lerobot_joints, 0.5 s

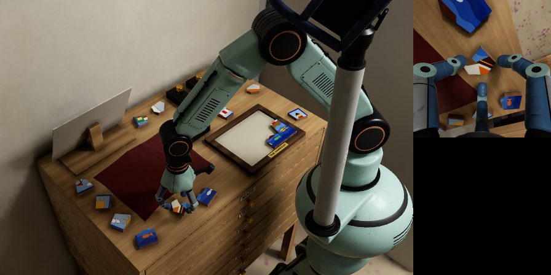R joints -55 33 107 -6 37 -61, 269 400 38, 0 0 -100, -52 85 0, 53, tips 0 -35 147, 30 17 146, -30 17 147. Torso joints 314. Base. Camera -338 895 1027, 52 -51 -69, -70 -71 0
{"j1.pos": -55.4, "j2.pos": 33.4, "j3.pos": 107.1, "j4.pos": -6.2, "j5.pos": 37.2, "j6.pos": -61.3, "grip.pos": 37, "thumb_x.pos": 0.0, "thumb_y.pos": -34.7, "thumb_z.pos": 146.6, "index_x.pos": 30.0, "index_y.pos": 17.0, "index_z.pos": 146.4, "middle_x.pos": -29.6, "middle_y.pos": 17.3, "middle_z.pos": 146.5, "t1.pos": 314.4, "forward.pos": 0.0, "left.pos": 0.0, "turn_left.pos": 0.0}

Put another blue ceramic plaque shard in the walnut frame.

{"j1.pos": -55.2, "j2.pos": 35.4, "j3.pos": 107.5, "j4.pos": -6.6, "j5.pos": 34.9, "j6.pos": -61.1, "grip.pos": 38, "thumb_x.pos": 0.0, "thumb_y.pos": -34.2, "thumb_z.pos": 146.7, "index_x.pos": 30.3, "index_y.pos": 17.2, "index_z.pos": 146.4, "middle_x.pos": -29.4, "middle_y.pos": 17.1, "middle_z.pos": 146.4, "t1.pos": 314.4, "forward.pos": -0.1, "left.pos": -0.1, "turn_left.pos": 0.0}
